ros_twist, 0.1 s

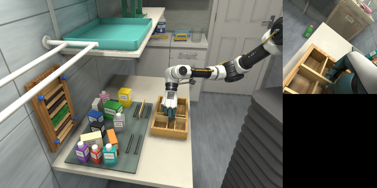R 390 -306 68, 1 5 -100, 37 93 5, 0, tips 14 40 124, 21 54 125, 6 54 125, -10 43 56, -22 42 51. Base. Camera 657 422 696, -13 -83 -54, -99 17 -2

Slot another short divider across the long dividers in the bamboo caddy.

twist: {linear: {x: 0.000, y: 0.000, z: 0.000}, angular: {x: 0.02, y: 0.01, z: 0.00}}
gripper: {position: 0.000}
thumb: {thumb_x: 0.000, thumb_y: 0.000, thumb_z: 0.000}
index: {index_x: 0.000, index_y: 0.000, index_z: 0.000}
middle: {middle_x: 0.000, middle_y: 0.000, middle_z: 0.000}
ring: {ring_x: 0.000, ring_y: 0.000, ring_z: 0.000}
little: {little_x: 0.000, little_y: 0.000, little_z: 0.000}
cmd_vel: {linear: {x: 0.000, y: 0.000}, angular: {z: 0.00}}
